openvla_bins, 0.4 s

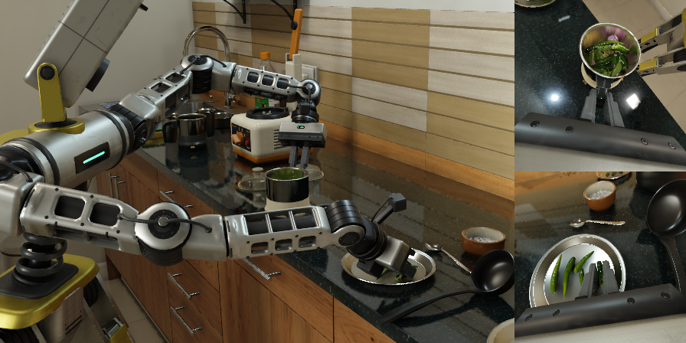R 271 179 1185, 63 45 63, 62 20 -76, 11. L 97 0 1566, -16 94 -30, -94 -6 32, 14. Camera 545, -4 -96 -29

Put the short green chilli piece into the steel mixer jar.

127 119 126 128 128 128 20 128 128 128 128 128 128 24
